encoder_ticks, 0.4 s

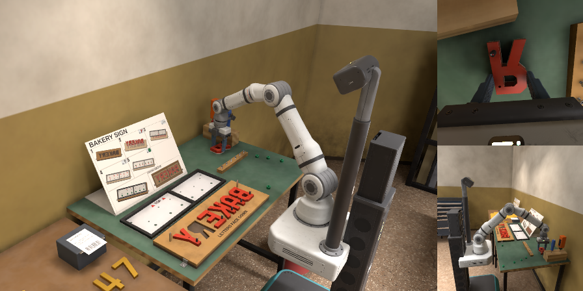R joints 14 38 84 0 58 82, 652 -145 848, 1 0 -100, -99 11 -1, 57. Torso joints 373. Base. Camera -340 1349 1762, 49 -74 -45, -82 -58 6
2206,2478,3008,2051,2703,2982,57,373,0,0,2048

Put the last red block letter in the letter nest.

2174,2409,3041,2052,2740,2824,47,373,0,0,2048
